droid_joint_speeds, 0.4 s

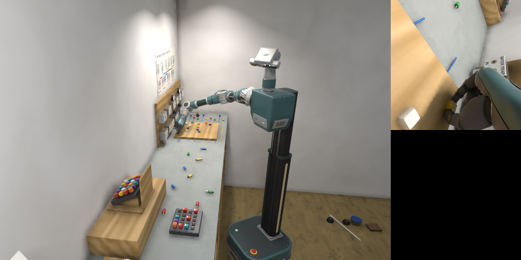R joints -20 75 6 54 134 -62 -127, 383 -648 36, 36 -21 -91, 50 87 0, 7, tips 15 32 125, 15 63 126, 6 44 74, -10 40 66, -22 39 60. Torso joints 776. Base. Camera 1033 1190 866, -37 -85 -39, -92 40 0

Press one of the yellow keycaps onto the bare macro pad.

[0.00, 0.00, 0.00, 0.00, 0.00, 0.00, 0.00, 1.00, 0.003, 0.034, -0.014, 0.005, -0.034, -0.014, 0.000, 0.000, -0.008, 0.000, 0.000, -0.007, 0.002, 0.000, -0.005, 0.000, 0.000, 0.000, 0.000]
